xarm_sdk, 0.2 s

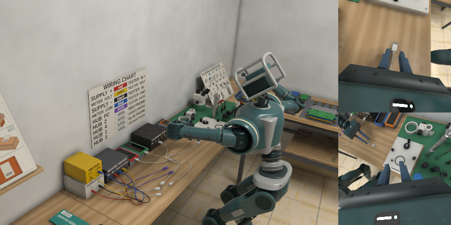R 292 -390 259, 54 39 -74, 59 -81 -1, 26. L 411 -61 48, -6 -66 -75, -100 7 1, 25. Base. Camera -373 1605 1087, 46 -78 -43, -85 -53 4
right.set_servo_cartesian([291.8, -390.1, 258.9, -179.6, -41.9, 35.6])
right.set_gripper_position(201)
left.set_servo_cartesian([410.7, -60.9, 48.4, 179.4, -41.7, -93.8])
left.set_gripper_position(192)
base.move(0.0, 0.0, 0.0)

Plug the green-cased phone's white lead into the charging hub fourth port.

left.set_servo_cartesian([409.4, -79.2, 31.9, 179.5, -41.7, -94.3])
base.move(0.3, 0.0, 0.0)
